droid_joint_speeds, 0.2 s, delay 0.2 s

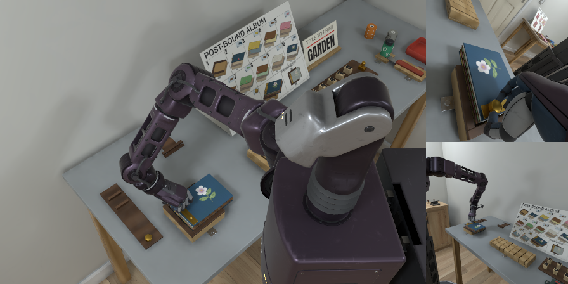R joints 72 56 -124 84 -73 72 29, 305 -329 861, 0 0 -100, -99 13 0, 9, tips 15 24 90, 15 55 91, 5 36 62, -9 34 55, -18 33 50. Torso joints 804. Base. Camera 214 313 1895, -1 -64 -77, -100 2 0

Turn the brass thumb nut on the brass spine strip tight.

[-0.15, 0.17, 0.20, -0.20, 0.49, -0.16, 0.35, 0.90, 0.000, 0.005, 0.001, 0.000, 0.000, 0.000, 0.000, 0.000, -0.010, 0.000, 0.000, -0.005, 0.002, -0.001, -0.006, 0.000, 0.000, 0.000, 0.00]
